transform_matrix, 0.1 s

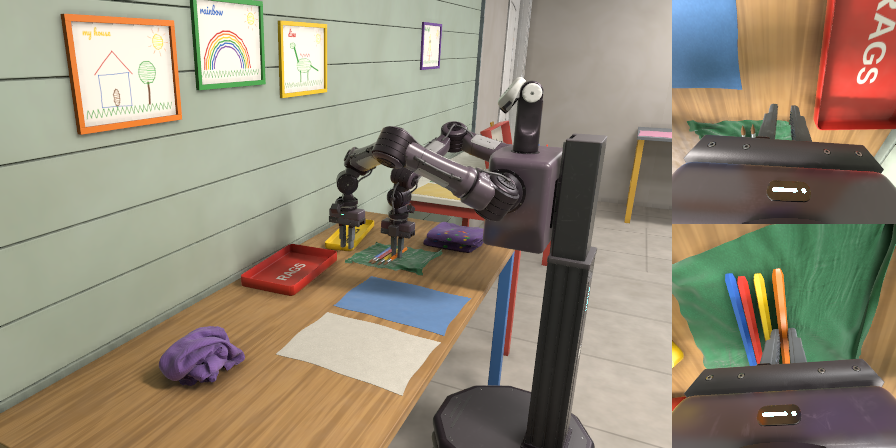R 456 -12 798, 0 0 -100, -100 1 0, 12. L 549 181 877, -1 0 -100, 100 0 -1, 18. Base. Camera -280 1641 1486, 49 -82 -31, -86 -51 0
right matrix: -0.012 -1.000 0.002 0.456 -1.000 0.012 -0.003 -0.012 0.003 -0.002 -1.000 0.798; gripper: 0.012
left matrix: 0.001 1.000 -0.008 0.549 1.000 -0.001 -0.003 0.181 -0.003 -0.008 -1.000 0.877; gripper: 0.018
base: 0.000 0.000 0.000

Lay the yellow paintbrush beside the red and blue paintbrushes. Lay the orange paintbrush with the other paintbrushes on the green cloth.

right matrix: -0.011 -1.000 0.002 0.461 -1.000 0.011 -0.002 -0.011 0.002 -0.002 -1.000 0.799; gripper: 0.008
left matrix: 0.001 1.000 -0.008 0.549 1.000 -0.001 -0.002 0.181 -0.002 -0.008 -1.000 0.877
